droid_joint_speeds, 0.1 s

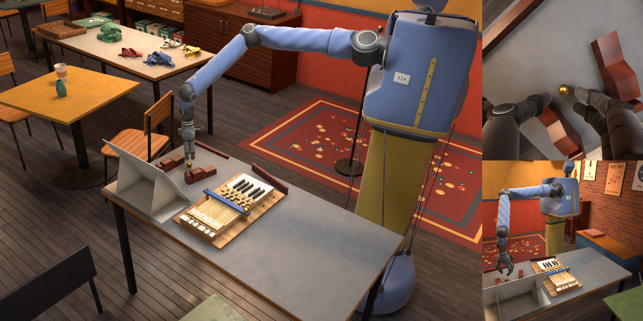R joints 58 90 -93 71 -56 11 36, 412 -998 80, 0 0 -100, 79 61 0, 40, tips 0 -32 176, 15 31 178, -15 30 178. Torso joints 861. Base. Camera 1999 87 1293, -75 -37 -55, -45 89 2

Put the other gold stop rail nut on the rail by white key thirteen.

[-0.09, -0.07, -0.05, -0.09, 0.13, 0.05, 0.02, 0.74, 0.000, 0.000, 0.000, 0.000, 0.000, 0.000, 0.000, 0.000, 0.000, 0.000, 0.000, 0.000, 0.00]
